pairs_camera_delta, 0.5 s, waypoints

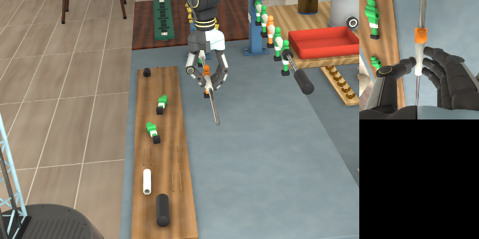R 92 -126 1787, 8 88 47, 100 -9 1, 12, tips 0 -18 175, 30 17 178, 0 17 178, -30 17 178. Camera 873, -8 -88 -48

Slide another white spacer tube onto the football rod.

position x=-7 y=-58 z=+108 rotation rx=+0.5 ry=-0.3 rz=+0.1 grip=-12 thumb thumb_x=+0 thumb_y=+38 thumb_z=-22 index index_x=+0 index_y=-24 index_z=-11 middle middle_x=+0 middle_y=-23 middle_z=-10 ring ring_x=+0 ring_y=-23 ring_z=-11
